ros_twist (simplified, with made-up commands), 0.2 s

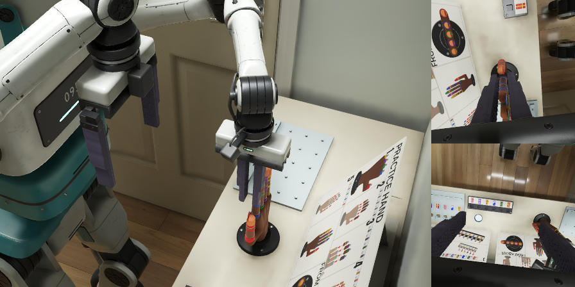R 360 -139 477, 0 0 -100, 0 100 0, 128. L 493 47 222, 0 0 -100, -100 -1 0, 16. Base. Camera 729 -650 1094, -29 65 -70, 92 40 -1

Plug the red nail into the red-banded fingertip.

right_twist: {linear: {x: 0.000, y: 0.000, z: 0.000}, angular: {x: 0.00, y: 0.00, z: 0.00}}
right_gripper: {position: 0.128}
left_twist: {linear: {x: -0.009, y: 0.005, z: 0.195}, angular: {x: -0.01, y: -0.01, z: 0.00}}
left_gripper: {position: 0.056}
cmd_vel: {linear: {x: 0.000, y: 0.000}, angular: {z: 0.00}}
